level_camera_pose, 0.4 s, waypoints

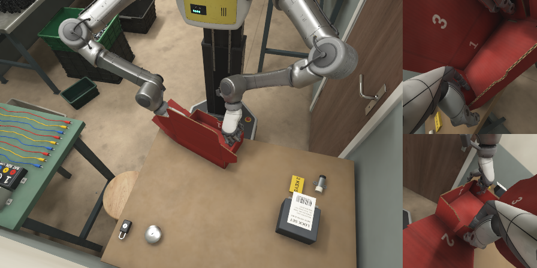R -149 912 602, 1 100 1, 91 0 -42, 0, tips 17 43 134, 18 56 136, 7 49 68, -11 47 60. L 84 911 556, 41 91 -3, 48 -19 86, 39, tips 13 -14 134, 16 -91 135, 7 -47 81, -10 -43 70. Base. Camera 1808, -6 84 53, 100 7 0
R463728400501600501591500458000t500500500i500500500m500500500r500500500 L521728389541591497548481586039t500500500i500500500m500500500r500500500 B500500500

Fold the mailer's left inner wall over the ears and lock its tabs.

R464728400501600502591500458000t501513495i502487494m500499501 L522732389542591503547476585045t499504500i498495500r498498504
